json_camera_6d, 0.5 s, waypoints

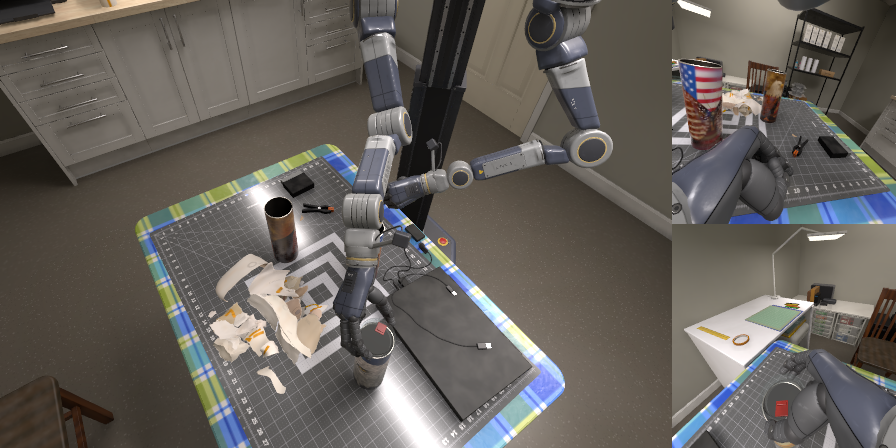R 78 211 706, 46 82 35, -67 57 -47, 65, tips 14 7 124, 25 88 125, 6 87 125, -10 43 58, -22 41 53. L 129 -104 1129, -58 -2 81, 74 -43 52, 0, tips 21 -44 80, 18 -46 124, 6 -44 74, -10 -40 66, -22 -39 59. Camera 909, 0 -63 -77
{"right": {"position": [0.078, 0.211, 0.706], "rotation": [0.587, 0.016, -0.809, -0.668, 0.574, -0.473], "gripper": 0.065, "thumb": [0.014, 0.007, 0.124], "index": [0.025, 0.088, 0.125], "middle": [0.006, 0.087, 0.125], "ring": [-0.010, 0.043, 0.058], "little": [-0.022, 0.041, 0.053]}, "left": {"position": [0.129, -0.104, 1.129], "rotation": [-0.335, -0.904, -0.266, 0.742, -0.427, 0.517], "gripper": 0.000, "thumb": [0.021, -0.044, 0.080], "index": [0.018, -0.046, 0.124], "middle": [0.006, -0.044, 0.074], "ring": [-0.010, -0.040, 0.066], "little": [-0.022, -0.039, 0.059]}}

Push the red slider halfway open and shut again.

{"right": {"position": [0.080, 0.215, 0.710], "rotation": [0.530, -0.080, -0.844, -0.668, 0.574, -0.474], "gripper": 0.051, "thumb": [0.016, 0.015, 0.124], "index": [0.024, 0.082, 0.125], "middle": [0.007, 0.084, 0.125], "ring": [-0.011, 0.043, 0.058], "little": [-0.022, 0.041, 0.053]}, "left": {"position": [0.129, -0.105, 1.129], "rotation": [-0.336, -0.906, -0.259, 0.741, -0.424, 0.521], "gripper": 0.000, "thumb": [0.021, -0.044, 0.081], "index": [0.017, -0.047, 0.124], "middle": [0.006, -0.044, 0.074], "ring": [-0.010, -0.040, 0.067], "little": [-0.022, -0.039, 0.059]}}
